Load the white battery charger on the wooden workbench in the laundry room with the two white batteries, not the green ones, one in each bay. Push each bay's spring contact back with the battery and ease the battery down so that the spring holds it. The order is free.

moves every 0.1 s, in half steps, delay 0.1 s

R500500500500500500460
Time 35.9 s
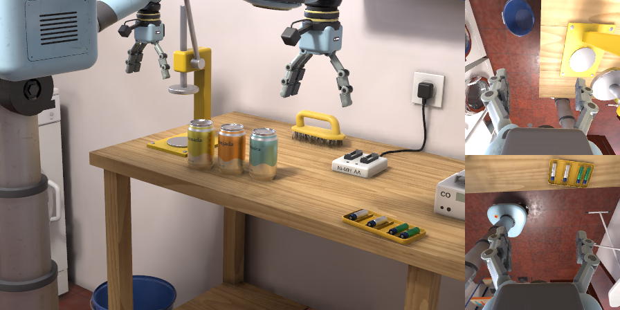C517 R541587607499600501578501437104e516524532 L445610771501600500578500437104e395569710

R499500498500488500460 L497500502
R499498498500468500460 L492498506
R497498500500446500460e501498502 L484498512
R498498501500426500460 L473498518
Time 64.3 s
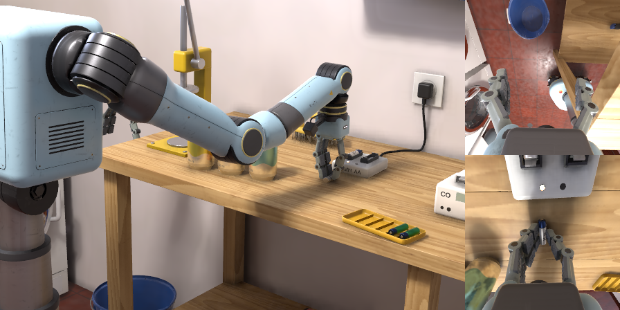C517 R559647684504600505580500440016e503618626 L423660789501600500578500437104e381619722

R496494495533498474500
R495498494536498475500
R495500494533498477500
R496500495522500483500
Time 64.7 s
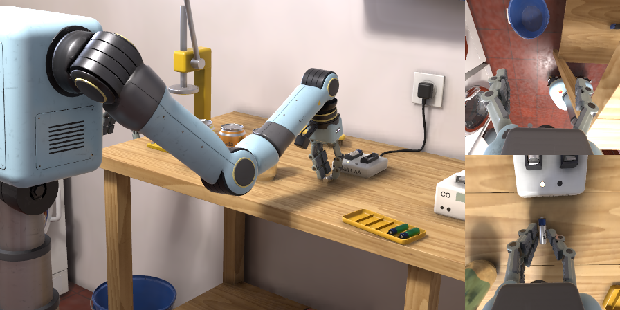C517 R559647683520594528580500440019e499631612 L423660789501600500578500437104e381619722

R496498498513500490500
hold
hold
hold
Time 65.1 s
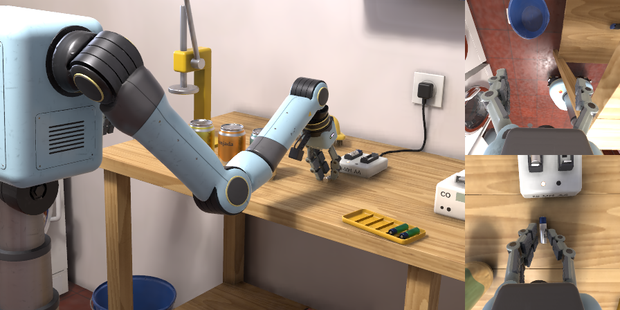C517 R558647683526590535580500440019e497634608 L423660789501600500578500437104e381619722

hold
hold
R502500499
hold
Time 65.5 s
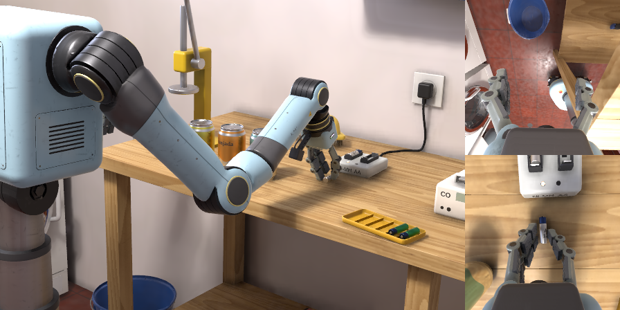C517 R558647683526590535580500440019e497634608 L423660789501600500578500437104e381619722

hold
R499500498
hold
R499500498500500500489
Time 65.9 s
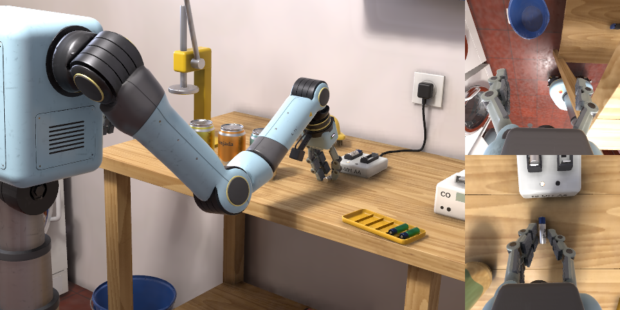C517 R558647682526590535580500440019e497634608 L423660789501600500578500437104e381619722

hold
hold
hold
R500500500
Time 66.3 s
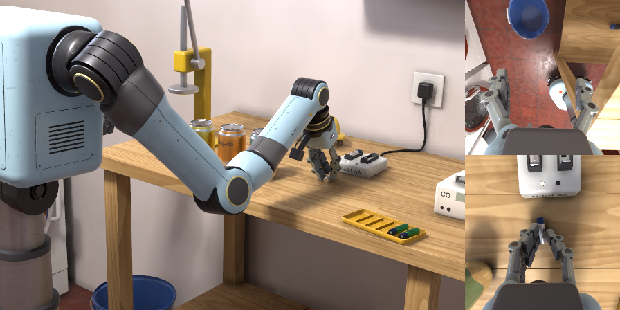C517 R558647682526590535580500440012e497634608 L423660789501600500578500437104e381619722

hold
R501496502500500500496
R505478504
R510456507
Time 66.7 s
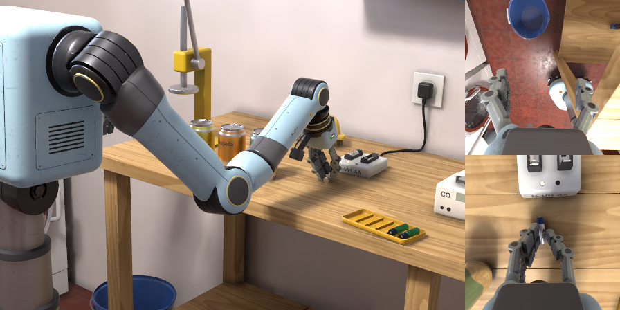C517 R559646683526590535580500440012e498633609 L423660789501600500578500437104e381619722

R519440515498502501500
R531440524497504502500
R548456536497508502500
R563478545496510501500
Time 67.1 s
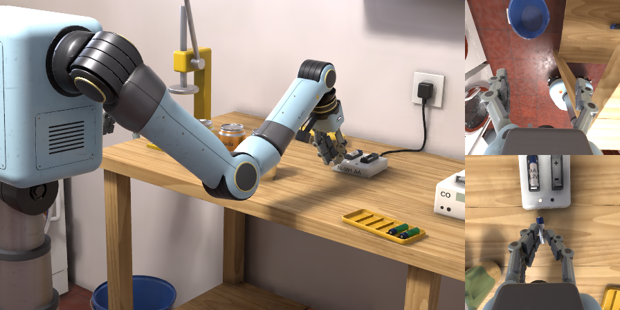C517 R564635687526591533579500439012e504623618 L423660789501600501578500437104e381619722

R572492551496510501500
R571496554496510501500
R564498547496508501500
R549498538497506500500
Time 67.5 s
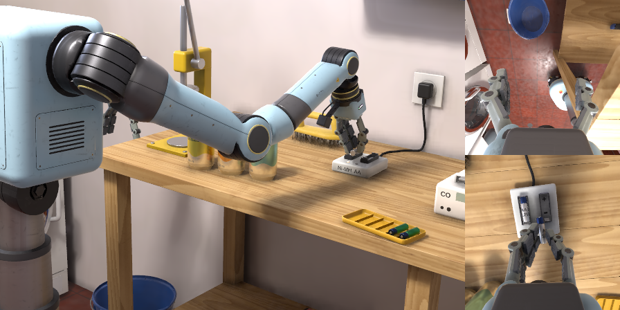C517 R579633697525593527574500433012e509603631 L423660789501600501578500437104e381619722

R529498521500504500500
hold
hold
hold
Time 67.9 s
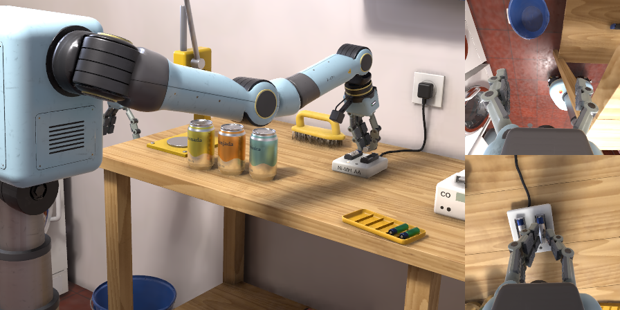C517 R584633701525593526573499431012e511596634 L423660789501600500578500437104e381619722

R499502498
R499506498
R499510498
R499510498
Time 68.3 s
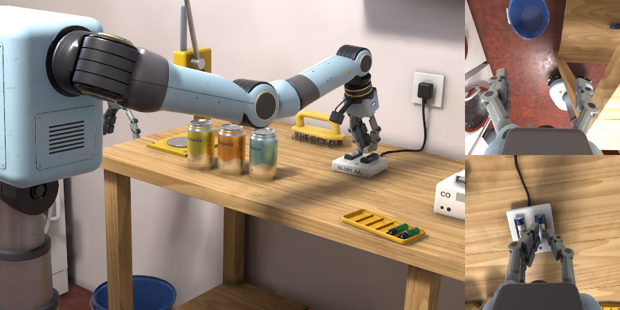C517 R584634701526593526573499431012e511596633 L423660789501600500578500437104e381619722

R500508500
R500504500
R501502502
R501502502
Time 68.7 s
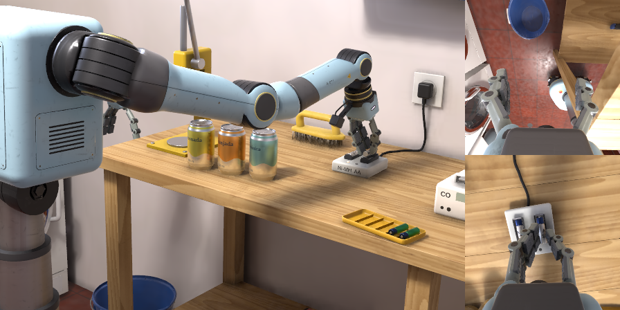C517 R584636701525593526573499431012e511596634 L423660789501600500578500437104e381619722

R501504502
R501506502
R500508500
R499510498
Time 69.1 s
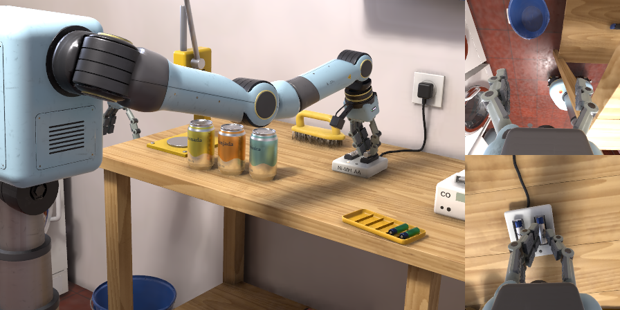C517 R584636702526593526573499431012e511595634 L423660789501600500578500437104e381619722

R499514498500498500500
R499516498
R499518498
R499520498
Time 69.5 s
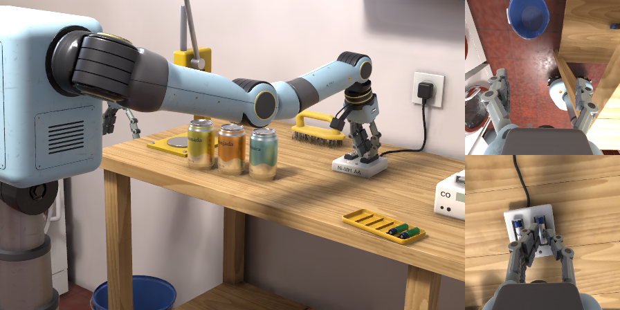C517 R584637702526593527573499432012e511596634 L422660789501600500578500437104e381619722

hold
hold
R500508500500500500510
R500500500500500500508
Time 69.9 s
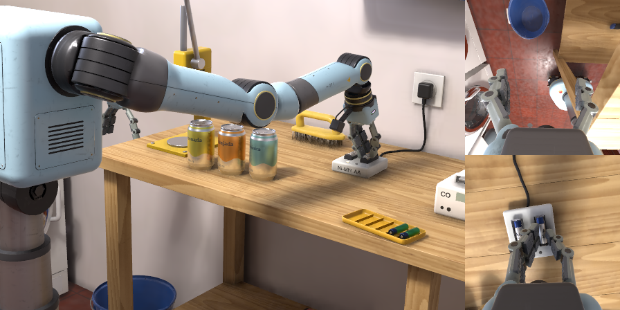C517 R584638702526593527573499432012e511596634 L422660789501600500578500437104e381619722

R500492500
R500480500
R504476499502500499500
R513478500505500496500
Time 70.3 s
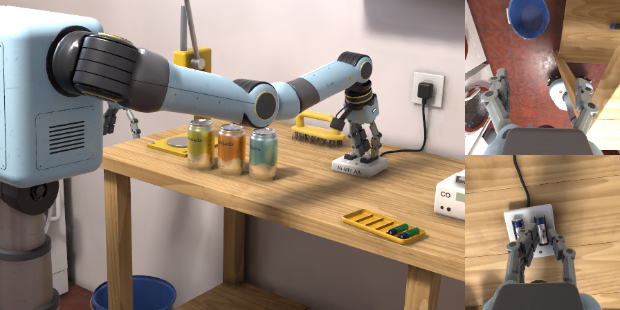C517 R584636702525593527573499432020e511595634 L423660789501600500578500437104e381619722

R523486500507500492500
R528494501508500491500
R520504500506500495500
R513510500
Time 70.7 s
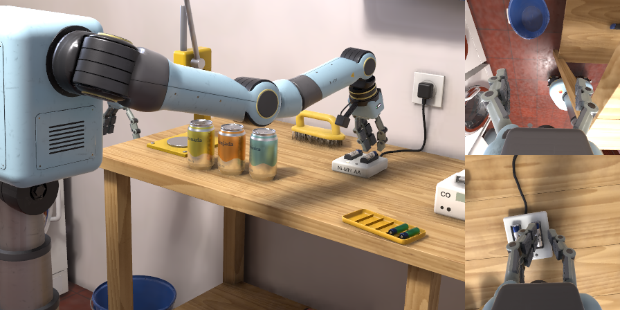C517 R589634702530590531573499432020e512594633 L423660789501600500578500437104e381619722

R506512501
R500510500
R499510498
R500510500
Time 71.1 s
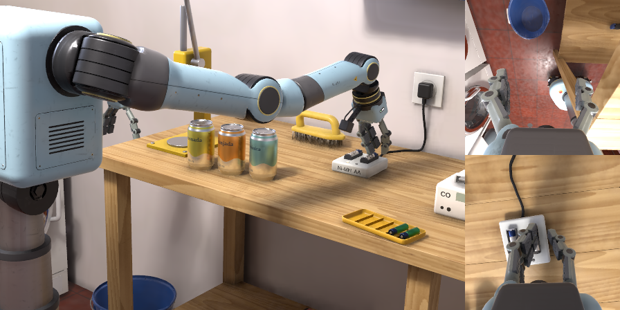C517 R590636702530590532573500432020e512594633 L423660789501600500578500437104e381619722

hold
R499506498
R500492497
R502478499
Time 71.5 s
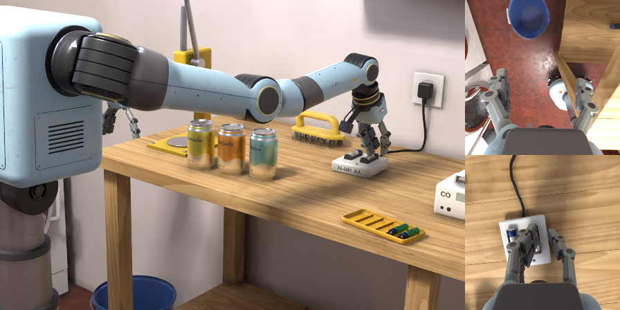C517 R590636702530590532573500432020e512594632 L423660789501600500578500437104e381619722

R500464500
R498464501
R500478500
hold
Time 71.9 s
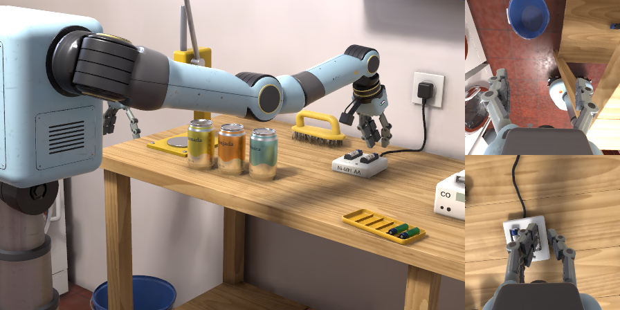C517 R590630702530590532573500432020e513591633 L423660789501600500578500437104e381619722

hold
hold
R494474495502500499540
R487450490502500499540
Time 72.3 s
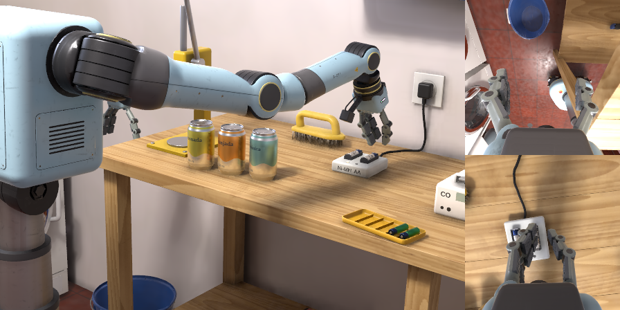C517 R590629702530590532573500432020e513592633 L423660789501600500578500437104e381619722

R476440478500500500540
R465444471498500501540
R462456466498500501540
R464466470500500500540
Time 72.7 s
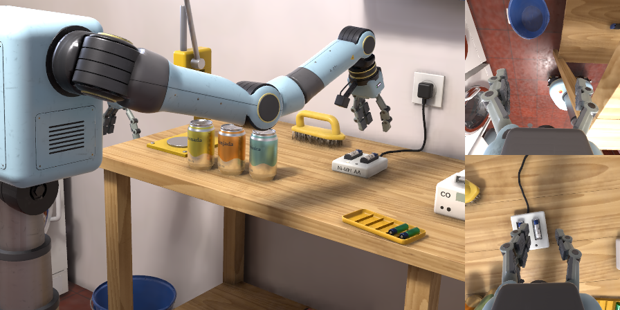C517 R584618698530590532574499432060e512600630 L423660789501600500578500437104e381619722

R477482480500500500537
hold
hold
hold
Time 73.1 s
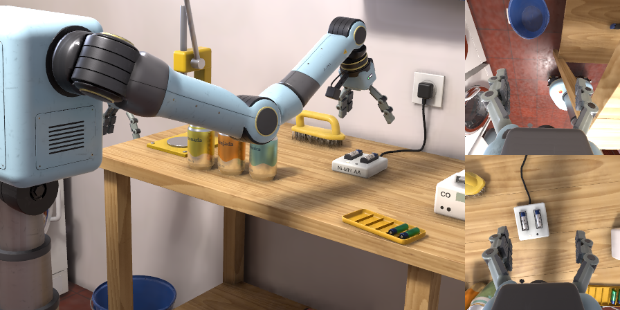C517 R581615694531590532574499432104e512603628 L423660789501600500578500437104e381619722

hold
hold
hold
hold
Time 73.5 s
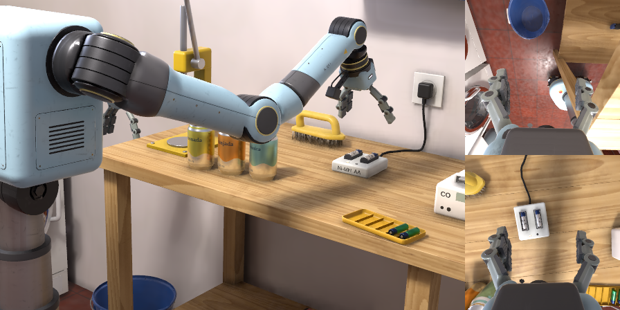C517 R581615694530590532574499432104e512603628 L423660789501600500578500437104e381619722

hold
hold
hold
hold
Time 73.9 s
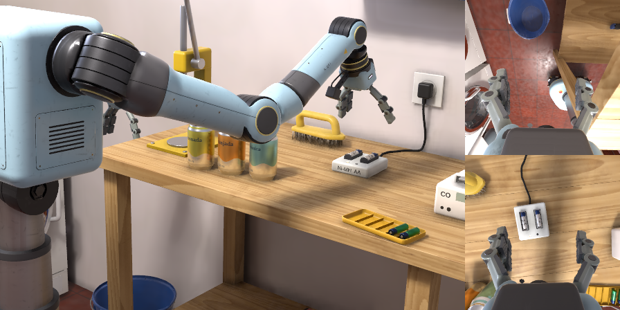C517 R581615694530590532574499432104e512603628 L423660789501600500578500437104e381619722

hold
hold
hold
hold
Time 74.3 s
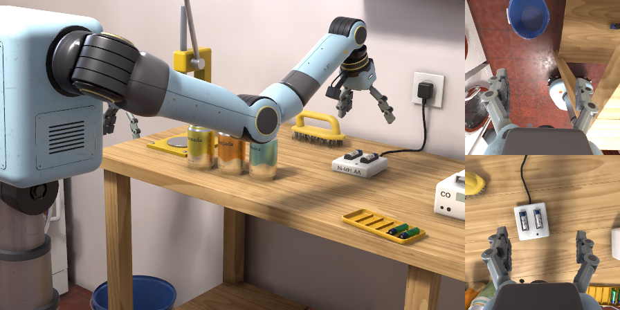C517 R581615694530590532574499432104e512603628 L423660789501600500578500437104e381619722

hold
hold
hold
hold
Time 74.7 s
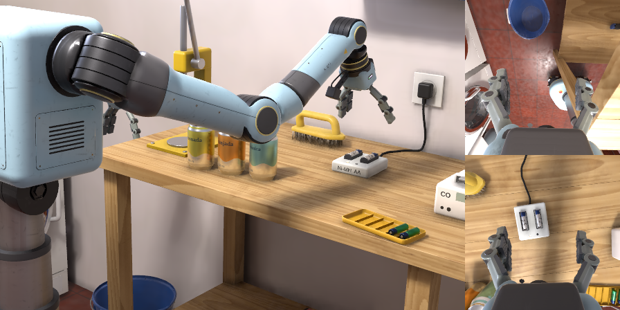C517 R581615694530590532574499432104e512603628 L423660789501600500578500437104e381619722

done
